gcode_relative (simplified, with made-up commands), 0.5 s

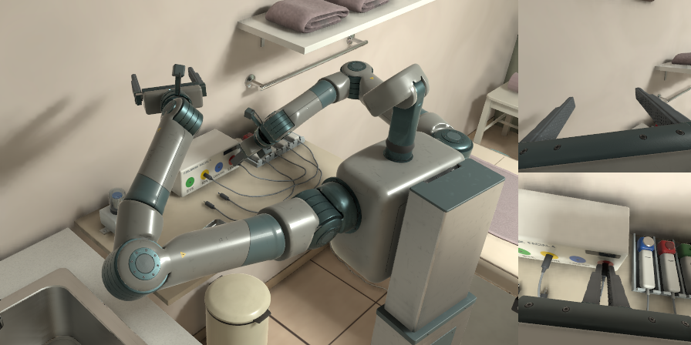R 627 52 966, 63 11 -77, 17 -99 0, 12. L 530 349 1378, 93 -35 -9, -34 -94 3, 128. Camera -661 974 2020, 65 -51 -57, -60 -80 3

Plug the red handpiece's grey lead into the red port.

T1 G91 G1 X-1.5 Y-0.7 Z0.0 A-0.3 B0.1 C0.4 S27.8
T2 G91 G1 X-1.0 Y-0.5 Z0.0
